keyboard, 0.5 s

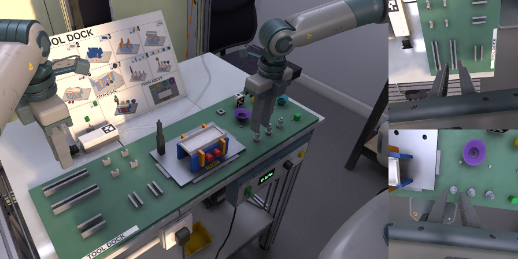R 196 548 667, 0 100 0, 79 0 61, 29. L -270 470 453, 0 100 0, 66 0 -75, 22. Base. Camera 1485, 1 65 76, 100 -2 0

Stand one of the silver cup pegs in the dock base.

R> f23 w1
